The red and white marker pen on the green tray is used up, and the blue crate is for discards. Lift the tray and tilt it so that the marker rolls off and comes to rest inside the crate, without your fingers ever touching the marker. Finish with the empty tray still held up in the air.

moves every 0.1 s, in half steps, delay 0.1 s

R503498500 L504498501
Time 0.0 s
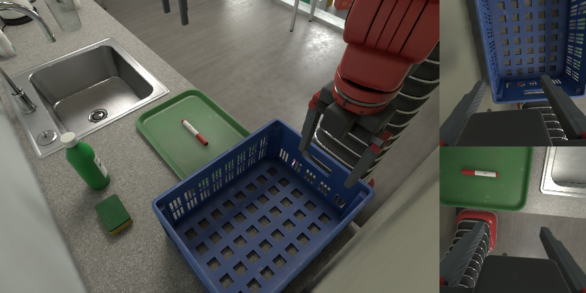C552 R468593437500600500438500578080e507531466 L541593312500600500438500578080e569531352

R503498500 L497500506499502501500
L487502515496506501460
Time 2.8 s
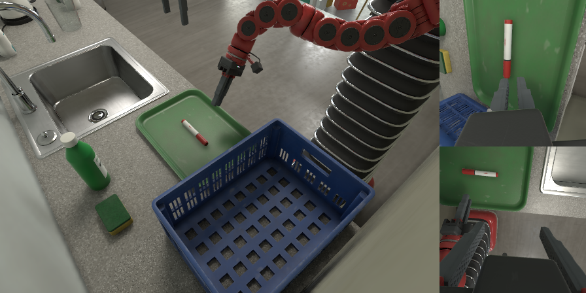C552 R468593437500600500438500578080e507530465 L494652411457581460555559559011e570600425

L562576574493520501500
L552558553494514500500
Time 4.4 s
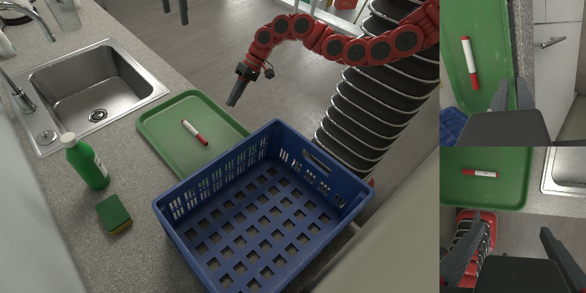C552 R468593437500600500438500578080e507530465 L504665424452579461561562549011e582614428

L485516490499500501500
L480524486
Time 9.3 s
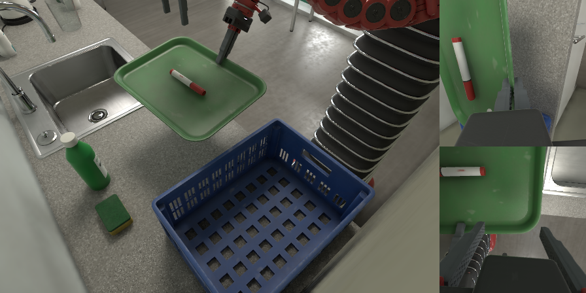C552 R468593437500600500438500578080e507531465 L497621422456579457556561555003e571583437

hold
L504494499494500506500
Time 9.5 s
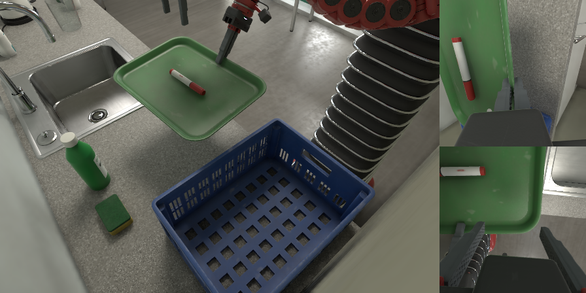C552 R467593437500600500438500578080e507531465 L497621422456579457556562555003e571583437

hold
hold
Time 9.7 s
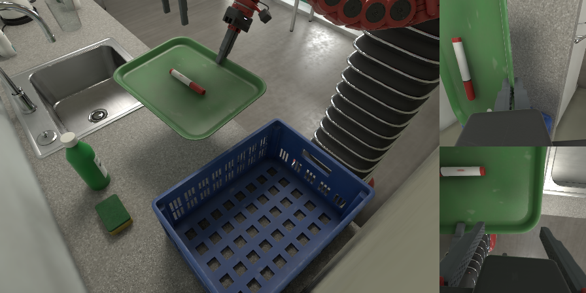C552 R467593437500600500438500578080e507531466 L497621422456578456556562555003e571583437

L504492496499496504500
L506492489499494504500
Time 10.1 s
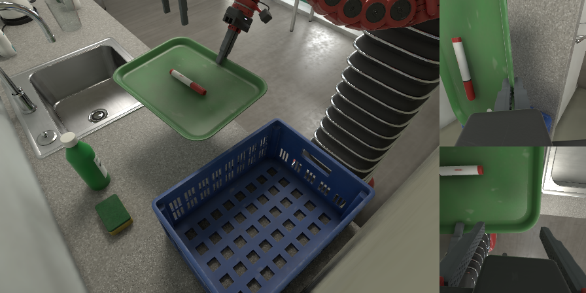C552 R467593437500600500438500578080e507531466 L497620421456578455554563556003e571583437

L517484452500472506500
L522482439501466507500
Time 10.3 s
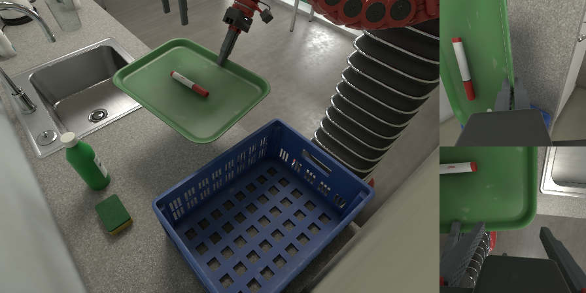C552 R467593437500600500438500578080e507531466 L497620419458578454551563559003e571583437

L526480427501460507500
L526476421501458507500
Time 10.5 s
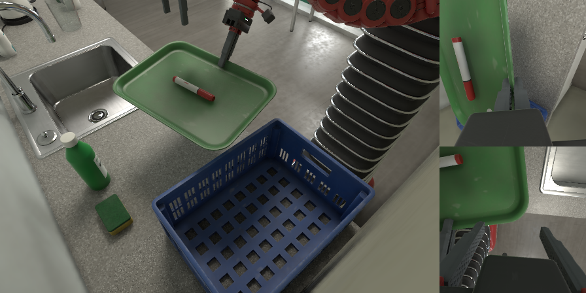C552 R467593437500600500438500578080e507531466 L499619414462578451544562565003e570582436

L525474420503456509500
L520470427507458510500
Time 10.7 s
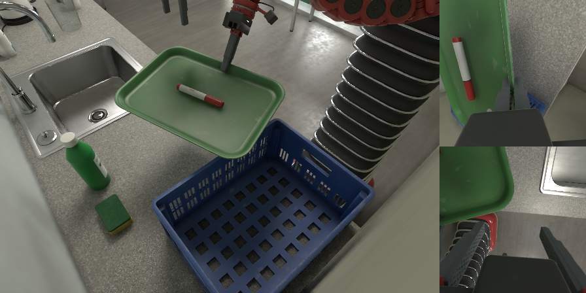C552 R467593437500600500438500578080e507531466 L501617408467579448536562570003e570580435

L513468434508462514500e485458490
L506464438511466517500e485456484
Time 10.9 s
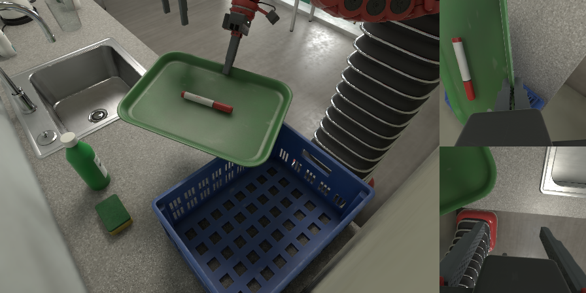C552 R467593437500600500438500578080e507531466 L502615402472580446526560576003e568577434

L496460445514470520500e487454479
L489456449518474524500e487458473
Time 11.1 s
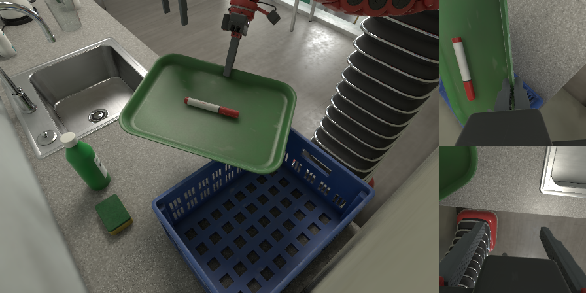C552 R467593437500600500438500578080e507530466 L502613397474581447516557580003e567573433

R504496501 L481452455520478528500e486466463
L478452455520478528500e485476450
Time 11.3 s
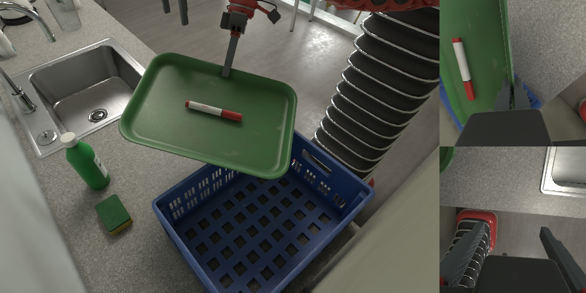C552 R468593437500600500438500578080e507530466 L500610393473583451507553585003e566570430

L476448459520480528500e481484443
L478448457521480530500e483486438
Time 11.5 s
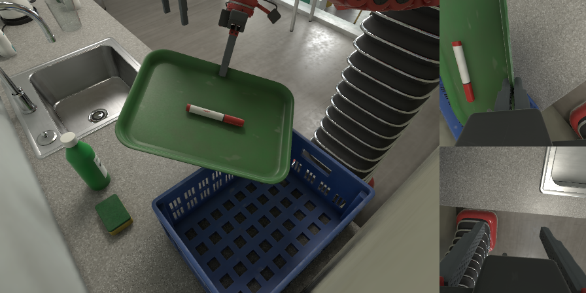C552 R467593437500600500438500578080e507530466 L498607390469583454498548588003e566567427

L478450457521482530500e485488433
L478448457520482531500e489490432
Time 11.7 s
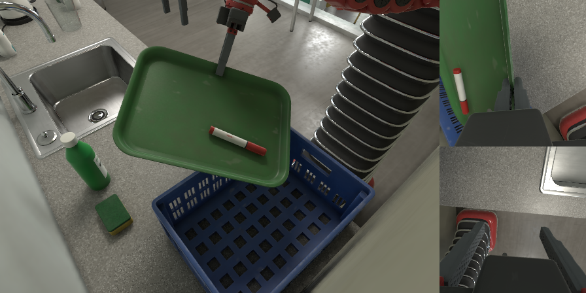C552 R467593437500600500438500578080e507530466 L496603387466584458490541591003e565566422

L485450456520484531500e495494424
L490454453520484531500e503500415
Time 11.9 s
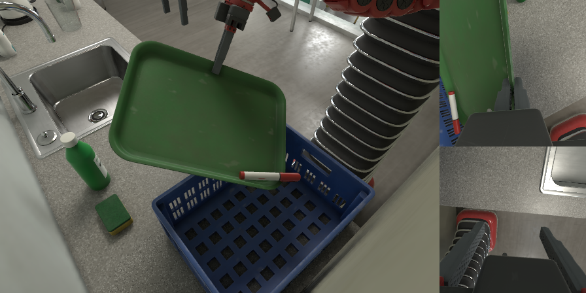C552 R467593437500600500438500578080e507530466 L494599384461584462482534592003e564565416

L497456452517486531500e511506408
L505460448515488530500e518510398
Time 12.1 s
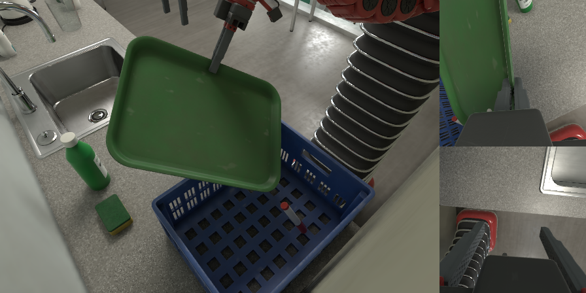C552 R467593437500600500438500578080e507530466 L493596380456582465475527593003e565564410

L509460449515490530500e523510393
L513462448515492530500e526508390
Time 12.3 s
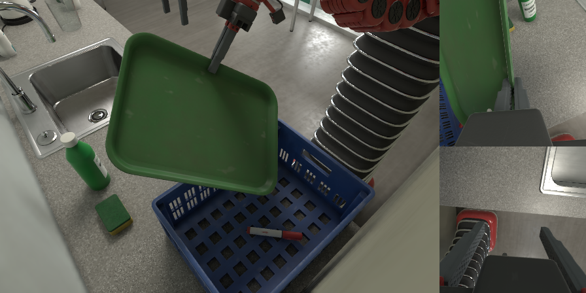C552 R467593437500600500438500578080e507530466 L492593376451580467470520593003e567565402

L514462449514492528500e525512394
L514462449514492528500e523512401
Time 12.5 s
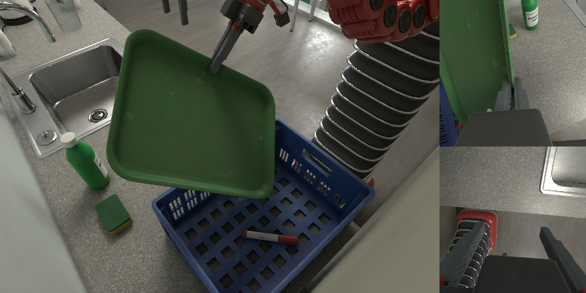C552 R467593437500600500438500578080e507531466 L493590372445578469466514593003e569566393

L514462449517492528500e522512405
L513458448515492530500e529512413
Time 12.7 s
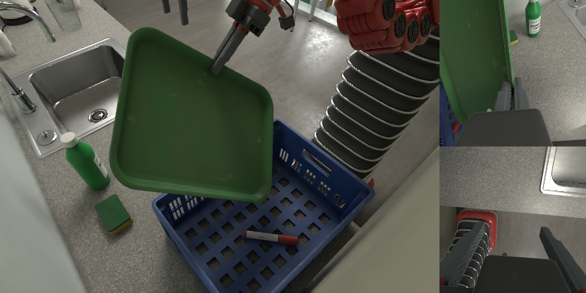C552 R468593437500600500438500578080e507531466 L494587369441575470463507593003e572567385

L514460449515492530500
L513462453513492527500
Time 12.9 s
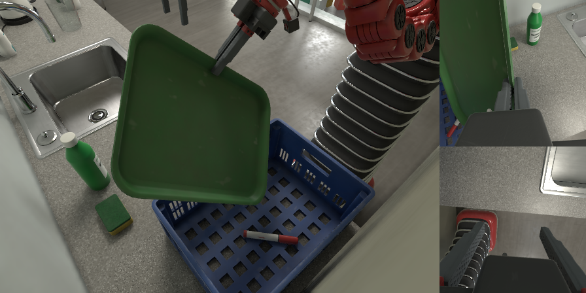C552 R467593437500600500438500578080e507531466 L494585365435571473461499592003e574568377

L513468459511494523500
L513472468507494518500
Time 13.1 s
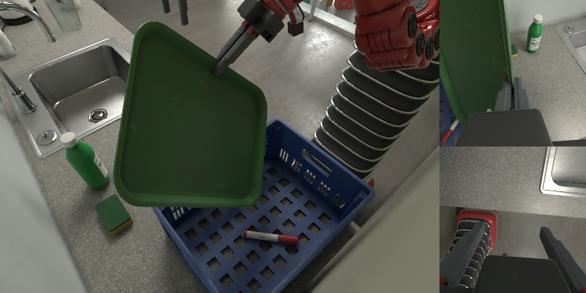C552 R467593437500600500438500578080e507531466 L495582361431568475459493591003e577568371

L510478476506496514500
L509484483501496510500
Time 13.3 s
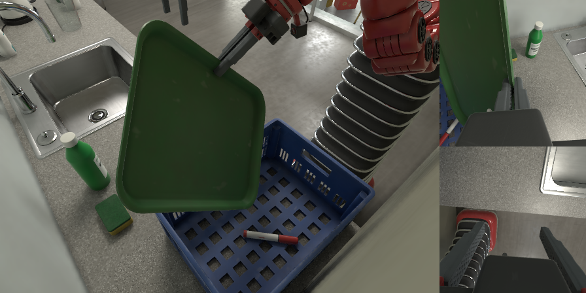C552 R467593437500600500438500578080e507531466 L496580359428565475458488590003e580569367

L506488489500498506500
hold
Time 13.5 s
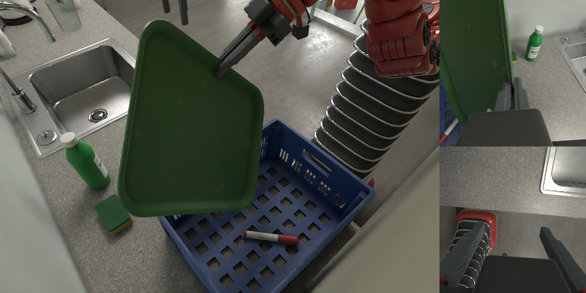C552 R467593437500600500438500578080e507531466 L496579357427564476458486590003e581569365

hold
hold
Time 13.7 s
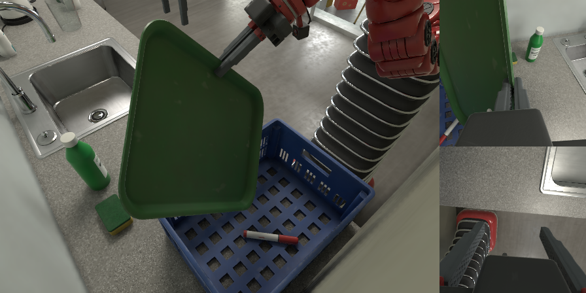C552 R467593437500600500438500578080e507531466 L496579357427564476458485589003e581569365

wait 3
L506494500
hold
hold
L506494506496500499500
L503496511494502494500
